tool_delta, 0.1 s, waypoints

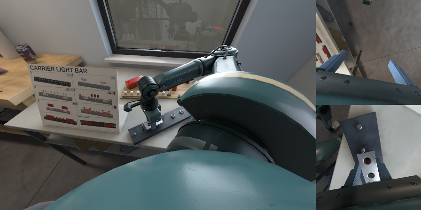R -33 422 290, 0 100 0, -48 0 88, 40. L -498 189 20, 0 100 0, -62 0 -78, 110. Base. Head -52 46. Camera 474, 0 72 70, 100 0 0

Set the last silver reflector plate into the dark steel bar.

R500500508500500501496 L500500500 B500500500 E502500
